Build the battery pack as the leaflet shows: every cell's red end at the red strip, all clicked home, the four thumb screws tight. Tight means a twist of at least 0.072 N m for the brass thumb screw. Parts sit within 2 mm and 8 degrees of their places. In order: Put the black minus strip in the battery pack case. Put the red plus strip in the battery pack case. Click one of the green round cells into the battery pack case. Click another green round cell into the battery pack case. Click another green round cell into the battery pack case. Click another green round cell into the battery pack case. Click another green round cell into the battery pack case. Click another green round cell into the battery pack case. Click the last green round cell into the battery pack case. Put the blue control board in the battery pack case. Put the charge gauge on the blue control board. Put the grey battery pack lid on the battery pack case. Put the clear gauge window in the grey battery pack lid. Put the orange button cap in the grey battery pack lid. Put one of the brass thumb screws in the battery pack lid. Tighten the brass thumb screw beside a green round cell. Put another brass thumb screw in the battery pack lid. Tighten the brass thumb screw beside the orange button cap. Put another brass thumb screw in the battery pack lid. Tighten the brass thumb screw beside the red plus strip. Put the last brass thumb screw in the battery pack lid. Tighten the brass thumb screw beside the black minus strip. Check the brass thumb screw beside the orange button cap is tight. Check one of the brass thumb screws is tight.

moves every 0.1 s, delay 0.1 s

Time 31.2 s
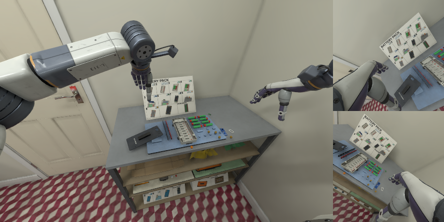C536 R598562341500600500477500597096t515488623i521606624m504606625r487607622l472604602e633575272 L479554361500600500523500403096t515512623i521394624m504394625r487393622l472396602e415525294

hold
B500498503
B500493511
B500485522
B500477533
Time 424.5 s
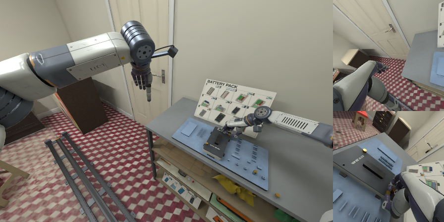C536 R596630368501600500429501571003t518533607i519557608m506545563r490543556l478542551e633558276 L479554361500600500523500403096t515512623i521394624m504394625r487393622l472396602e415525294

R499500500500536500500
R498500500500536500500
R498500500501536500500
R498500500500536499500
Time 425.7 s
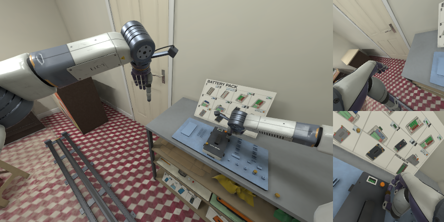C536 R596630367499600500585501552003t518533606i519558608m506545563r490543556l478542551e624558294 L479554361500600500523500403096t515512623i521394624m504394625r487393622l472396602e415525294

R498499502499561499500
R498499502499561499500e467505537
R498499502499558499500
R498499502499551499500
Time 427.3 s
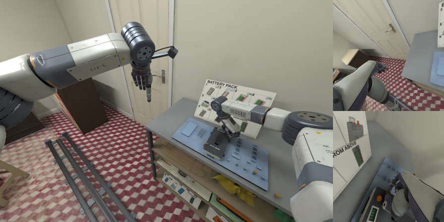C536 R595629366500600500583500444007t518531606i519561608m506545563r490543556l478542551e609559310 L479554361500600500523500403096t515512623i521394624m504394625r487393622l472396602e415525293

R501500500500450500500i500503500m500499504r500498503l500498503
R502500500500444500500i499502499m500498507r500497504l500499503e527492473
R502500500500442500500m500498507r500498506l501498506
R501500500500442500500m500500506r500500504l501500503
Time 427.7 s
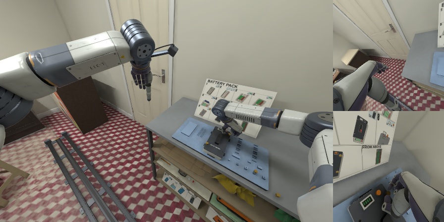C536 R596629367500600500600500502008t518530606i518563608m506543568r490541559l478541554e619557301 L479554361500600500523500403096t515512623i521394624m504394625r487393622l472396602e415525294

R501501500500442500500m500500505r500500503l500500503
R501500501500441500500r500500502l500500502
R501500502500441500500r500500502
R500500501501443501500i500499500r500500502
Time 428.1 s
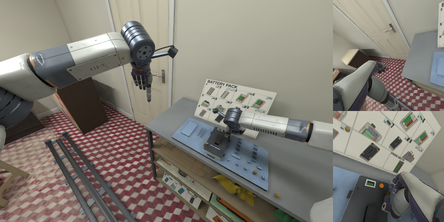C536 R596629367500600499569501572008t518530606i518564608m506543574r490541563l478540558e630558284 L479555361500600500523500403096t515512623i521394624m504394625r487393622l472396602e415525294

R500500501501447501500r500500502l501500501
R501500501501451501500
R501500502500457501500l500499501
R501500502500462501500l500499501
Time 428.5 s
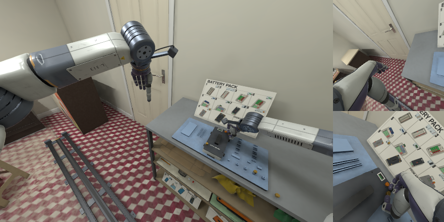C536 R595629367501600499505501600007t518530606i518563608m506543574r490541566l479540559e634558273 L479554361500600500523500403096t515512623i521394624m504394625r487393622l472396602e415525294

R500500502500464501500
R500500501500464501500
R500500501500465501500
R500500501501464500500
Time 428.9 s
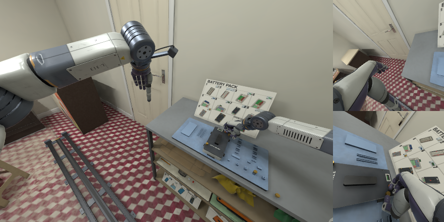C536 R595629368501600499453501588007t518530606i518563608m506543574r490541566l478539560e634558273 L479554361500600500523500403096t515512623i521394624m504394625r487393622l472396602e415525294

R500500501501462500500
R499500500500459500500e491498524 Le500501500
R498499501500455501500
R498499501500449501500
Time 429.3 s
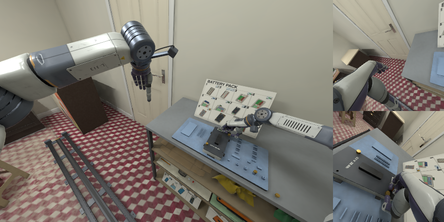C536 R595629368501600500414501551007t518530606i518563608m506543574r490541566l478539560e631558282 L479554361500600500523500403096t515512623i521394624m504394625r487393622l472396602e415525294

R498500500500444500500
R498500500500442500500e468502551
R498500499500441500500
R498500499499441500500
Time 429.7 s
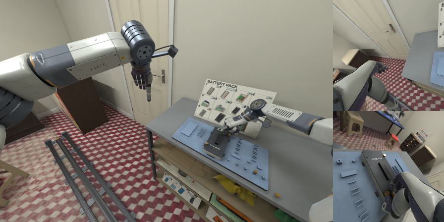C536 R595629368500600501401500488007t518530606i518563608m506543574r490541566l478539560e620559299 L479555361500600500523500403096t515512623i521394624m504394625r487393622l472396602e415525294

R499501498499444499500
R499501499499452499500e466502532
R500501498499463499500
R501502499499479498500
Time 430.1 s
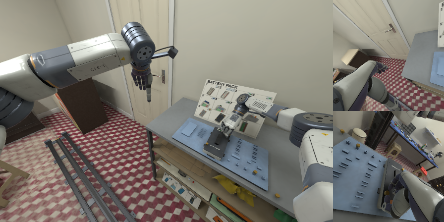C536 R594629367499600501436500423007t518530606i518563608m506543574r490541566l478539560e607560312 L479554361500600500523500403096t515512623i521394624m504394625r487393622l472396602e415525293

R501502499
hold
R500501499500500500500
hold
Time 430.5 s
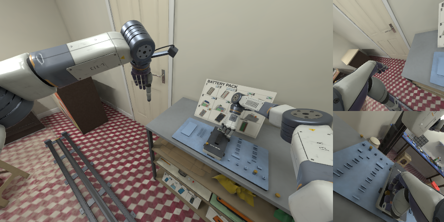C536 R594629367500600500441500419007t518530606i518563608m506543574r490541566l478539560e606560313 L479554361500600500523500403096t515512623i521394624m504394625r487393622l472396602e415525294

hold
Rt500502500i500498500
Rt500505500i501495500
hold
Rt500499500i501495500
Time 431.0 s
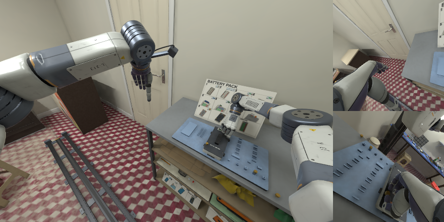C536 R594629367500600500441500419003t517533607i519559608m506543574r490541566l478539560e606560313 L479554361500600500523500403096t515512623i521394624m504394625r487393622l472396602e415525294

Ri500498500
Rt500501499i500498499
Rt500505498i500497498m500500498r500500498l501501498
Rt501507497i501496497m500500497r500500497
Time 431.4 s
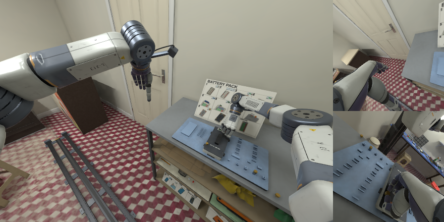C536 R594629367500600500441500419003t517532606i519558608m506543574r490541566l479539560e606560313 L479554361500600500523500403096t515512623i521394624m504394625r487393622l472396602e415525294

Rm500500497l501500497
R500500500500510500500t501506498i501494498m500500497r500500497l500500498
R500500501500523500500m500500497r500500497l500500498
R500501501500538500500m500500497l500500498
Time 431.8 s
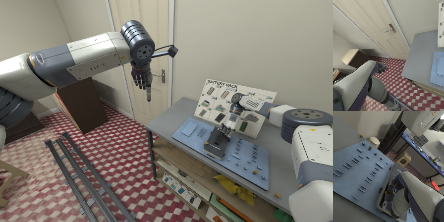C536 R594629367500600500435500424001t518534606i519558608m507543570r490540562l479540556e608560311 L479554361500600500523500403096t515512623i521394624m504394625r487393622l472396602e415525293

R501501501500549500500i501494497m500500497r500500497l501501498e532495470
R501501501500556500500
R501501500500559500500m500500497r500501497l500501498
R501501500501559500500
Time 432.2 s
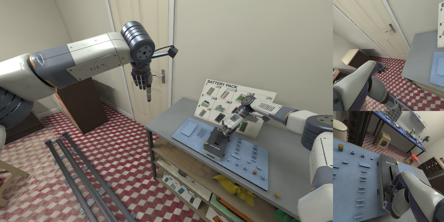C536 R595630368501600500402501479001t518534606i519557608m507543566r490541559l479541554e621559297 L479555361500600500523500403096t515512623i521394624m504394625r487393622l472396602e415525294

R501501500501558501500m500501498r500501498l500500498
R501501500501554501500
R500501499500550501500
R500502499500545500500m500501499r499501499l500501499
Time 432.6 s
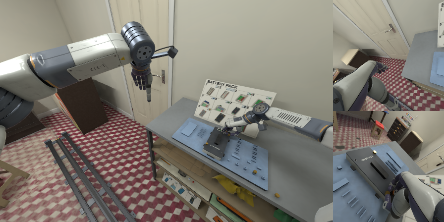C536 R595630368500600499414501552002t517534606i518557608m507544564r490542557l479541552e631558281 L479555361500600500523500403096t515512623i521394624m504394625r487393622l472396602e415525294

R500502499501541500500
R499501499501537500500
R499502499500536500500
R499502499500536500500
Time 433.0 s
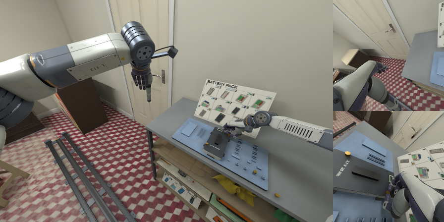C536 R596630368500600500454500589002t517534606i518557608m507545563r490542556l478542551e634558273 L479555361500600500523500403096t515512623i521394624m504394625r487393622l472396602e415525294

R499502499500536499500
R498501499500536499500
R498501499500539499500
R498501500500545500500
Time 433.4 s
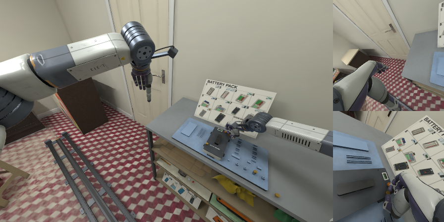C536 R596630367500600499500501600002t517534606i518558608m507545563r490542556l478542551e634558273 L479555361500600500523500403096t515512623i521394624m504394625r487393622l472396602e415525294

R498501500500550500500e489497529 Le501500500
R498501500500554499500
R498501500500557498500
R498501500499559499500e474497549
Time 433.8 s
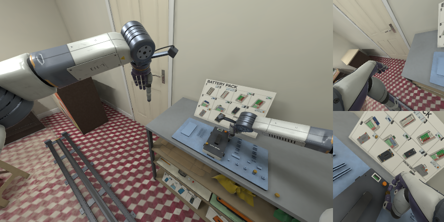C536 R596629367499600500563501578002t517534606i518558608m507545563r489542556l478542551e629557286 L479554361500600500523500403096t515512623i521394624m504394625r487393622l472396602e415525294

R498501500499559499500
R498501500499559499500
R498501501499558499500e468501541
R498501501499559499500
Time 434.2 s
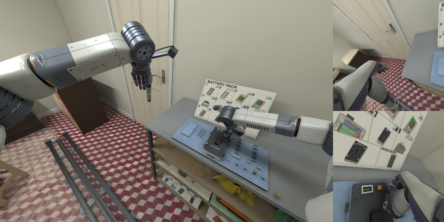C536 R596630366499600501600501500002t517534606i518558608m507545563r489542556l478542551e618557302 L479555361500600500523500403096t515512623i521394624m504394625r487393622l472396602e415525294

R498501501499556499500
R498501501499548500500
R498501501499537500500
R499501501499521500500
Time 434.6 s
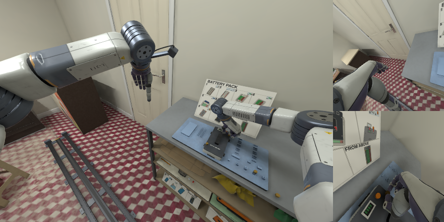C536 R595629366499600501583501444002t517534606i518558608m507545563r489542556l478542551e609560311 L479554361500600500523500403096t515512623i521394624m504394625r487393622l472396602e415525294

hold
hold
R500500501t501505498r500501500
R500499501500498500500t501502499i501497498
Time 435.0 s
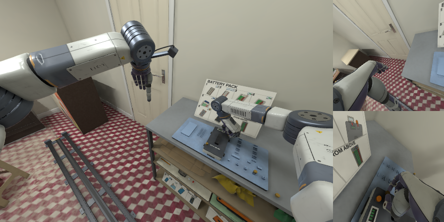C536 R595629366500600500575500434002t517534606i518558608m507545563r490542556l478542551e608560312 L479554361500600500523500403096t515512623i521394624m504394625r487393622l472396602e415525294

R500499501500487500500t500499500i500501500r500499500
R501499501500473500500t500497501i500503500r500499500e510492492
R501499501500458500500t500496500i499503500
R501499500500448500500t500498500
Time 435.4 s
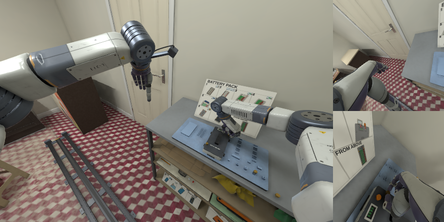C536 R595629366500600500588500453005t517532607i518560608m507545563r490542556l478542551e611558308 L479554361500600500523500403096t515512623i521394624m504394625r487393622l472396602e415525293

R502500500500443500500i500503500m500500501l500500501
R502500500500442500500m500499505r500498503l500499501e531495466
R501500501500442500500m500498507r500499506l501498505
R500500501501442500500i500500499m500499507r500499505l500499503
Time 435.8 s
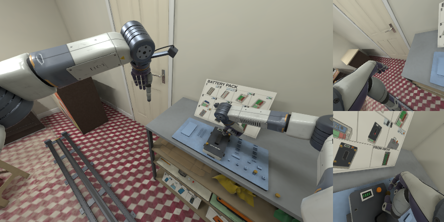C536 R595629367500600499596500527008t517531606i518564608m507544566r490541558l478541552e622557296 L479555361500600500523500403096t515512623i521394624m504394625r487393622l472396602e415525294

R501501501501442500500m500500506l501499505
R501500501501443501500r500500502l501499504
R501500501500445501500r500500502l501499504
R501500501500447501500m500500501r500500502l500500502
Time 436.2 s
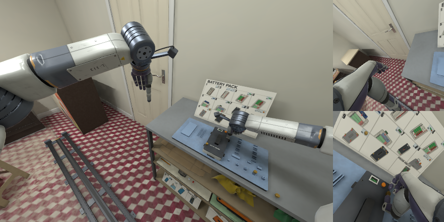C536 R595629367500600499549501587007t517531606i518563607m507544573r490540563l479539558e632558279 L479555361500600500523500403096t515512623i521394624m504394625r487393622l472396602e415525294

R500500501501453501500r500500502
R501500501501458501500r500500502
R500500501500463501500
R501500502500464501500
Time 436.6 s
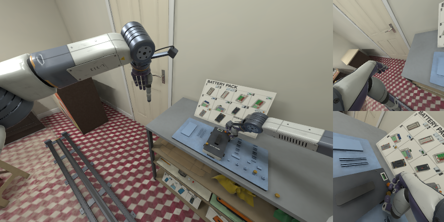C536 R595630367501600499483501599007t517531606i518563607m507543574r490540566l478539559e635558272 L479555361500600500523500403096t515512623i521394624m504394625r487393622l472396602e415525294

R500500502500464501500
R500500501501464500500
R500500501501464500500
R499500501500461500500
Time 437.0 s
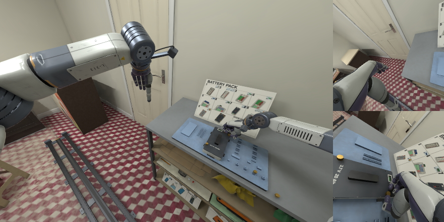C536 R595630368501600500445501583007t517531606i518563607m507543574r490540566l478539559e634558275 L479555361500600500523500403096t515512623i521394624m504394625r487393622l472396602e415525294

R498500501500458501500e489498526 Le500500499
R498500500500453501500
R499498501501448500500
R498500500500443500500
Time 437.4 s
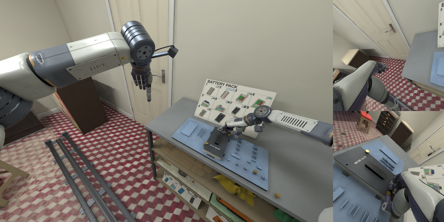C536 R595629368500600500408500539007t517531606i518563607m507543574r490540566l478539559e628558287 L479554361500600500523500403096t515512623i521394624m504394625r487393622l472396602e415525293

R498500499500441500500e467503550
R498500499499441500500
R499500499499442499500
R499501498499446499500
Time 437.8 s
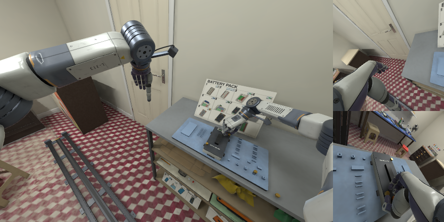C536 R594629368499600501407500463007t517531606i518563607m507543574r490540566l478539559e615559305 L479554361500600500523500403096t515512623i521394624m504394625r487393622l472396602e415525293

R499501498499454499500e469502528
R500501499499468499500
R500502500499484499500
R501503499
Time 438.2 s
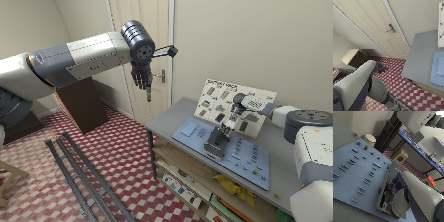C536 R594629367499600500440500420007t517531606i518563607m507543574r490540566l478539559e606560313 L479554361500600500523500403096t515512623i521394624m504394625r487393622l472396602e415525293

hold
hold
hold
hold
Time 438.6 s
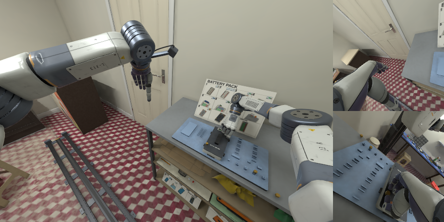C536 R594630367500600500441500419007t517531606i518563607m507543574r490540566l478539559e606560313 L479554361500600500523500403096t515512623i521394624m504394625r487393622l472396602e415525293

Rt500505500i500496500
hold
Rt500501500i500496500
Rt501498500i501495501
hold
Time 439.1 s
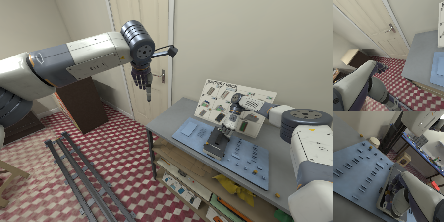C536 R594630367500600500441500419004t517532607i518559608m507543574r490540566l478539559e606560313 L479554361500600500523500403096t515512623i521394624m504394625r487393622l472396602e415525293

Rt501501499i500500499
Rt500504498i500499498m500500499r500500499l501500499
Rt500507497i500497497m500500497r500500497l501500497
R500500500500507500500i501495497
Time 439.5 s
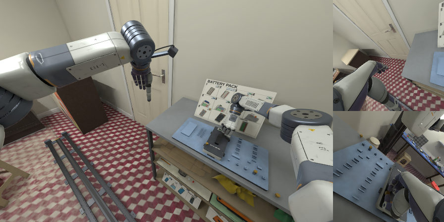C536 R594630367500600500441500419002t517533606i518558607m507544573r490540565l479539558e606560313 L479554361500600500523500403096t515512623i521394624m504394625r487393622l472396602e415525293

R501500500500520500500t501506498i501494497m500500497r500500497l501500497
R501500500500535500500m500500497r500500497l501500498e522498481
R502500501500548500500m500500497l500500498
R502500501500555500500m500500497r500500497l500500498
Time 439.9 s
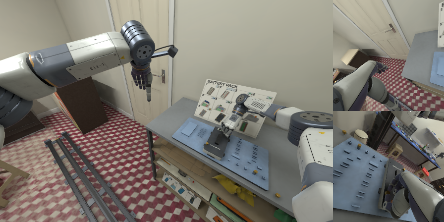C536 R594629368500600500414500449002t517534606i518558607m507544569r490540561l479539555e613560307 L479554361500600500523500403096t515512623i521394624m504394625r487393622l472396602e415525293

R502500500500559500500m500500497l500500498e541493452
R502500500501559500500m500500497r500501497l500501498
R502501500501559500500
R501500500501556500500m500501497l500501498
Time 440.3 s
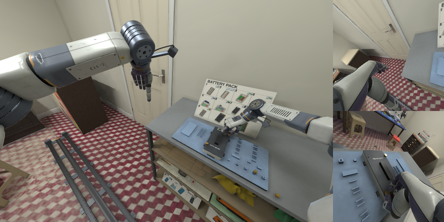C536 R595630368501600499403501525002t517534606i518558607m507544565r490541558l479540553e627558289 L479554361500600500523500403096t515512623i521394624m504394625r487393622l472396602e415525293

R501501499500550501500
R501501499500545501500r500501499l500501499
R501501499501541500500
R500501499501539499500
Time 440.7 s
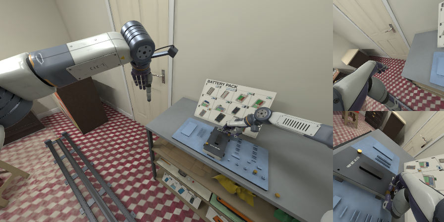C536 R596630368500600499436501577002t517534606i518558607m507545563r490541557l478541551e633558276 L479554361500600500523500403096t515512623i521394624m504394625r487393622l472396602e415525293

R500501499501537500500r499501499
R500501499500536500500
R500501499500536500500
R499501500500536500500
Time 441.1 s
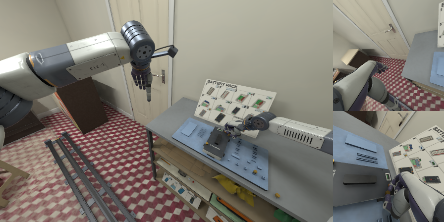C536 R596630367499600499486501599002t517534606i518558607m507545563r490542556l478541551e635558272 L479554361500600500523500403096t515512623i521394624m504394625r487393622l472396602e415525293

R499501500500539500500
R499500499500545499500
R499501500500551499500
R499501500500555499500e485498538
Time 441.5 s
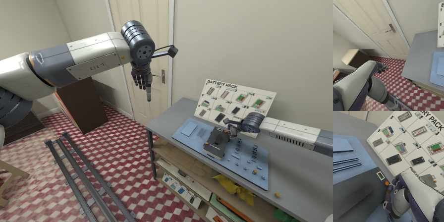C536 R596630367499600499538501593002t517534606i518558607m507545563r490542556l478541551e632558278 L479554361500600500523500403096t515512623i521394624m504394625r487393622l472396602e415525294

R499500500500557499500
R499500500499558499500
R499501500499559499500e471498548
R499501501499560499500
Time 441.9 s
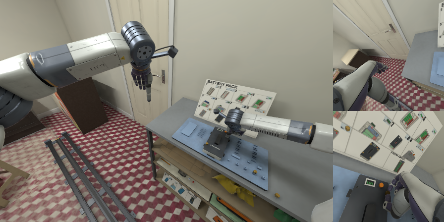C536 R596630366498600500595502531002t517534606i518558607m507545563r490542556l478541551e624558294 L479554361500600500523500403096t515512623i521394624m504394625r487393622l472396602e415525294

R499500501499560499500e468498541
R499500501499559499500
R499500501499557499500
R499500501499549499500
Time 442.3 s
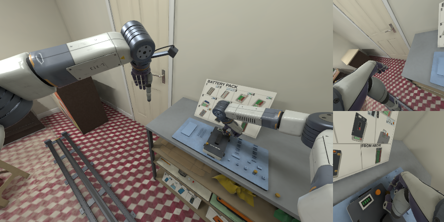C536 R595630366499600500593501464002t516534606i518558608m507545563r490542556l478541551e613559307 L479554361500600500523500403096t515512623i521394624m504394625r487393622l472396602e416525293

R499500501499539500500e482504516
R500500501499522500500
R500500501500509500500
hold
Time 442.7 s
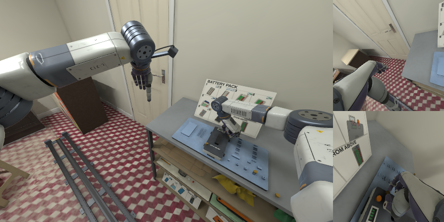C536 R595630366499600500575501434002t517534606i518558608m507545563r490542556l478541551e608560311 L479554361500600500523500403096t515512623i521394624m504394625r487393622l472396602e415525293

hold
R501499501t501504499i501496498r500501500
R501498501500498500500t500501500i500499500r500501500
R501498501500487500500t500499500i500501500r500499500
R501499501500473500500t500496500i499503500r500499500
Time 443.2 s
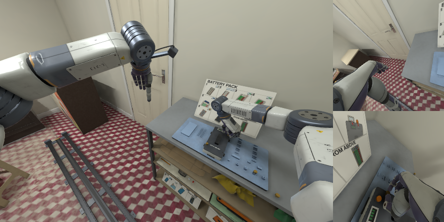C536 R595629366499600501576501435002t516534606i518558608m507545563r490543556l478541551e609559311 L479554361500600500523500403096t515512623i521394624m504394625r487393622l472396602e415525293

R501500500500458500500t500496501
R502500500500449500500t500498500i499503500m500500501
R502500500500443500500t501500500i500502500m500499505r500498503l500499504e528493472
R501500500500442500500m500500506r500499506l500499503
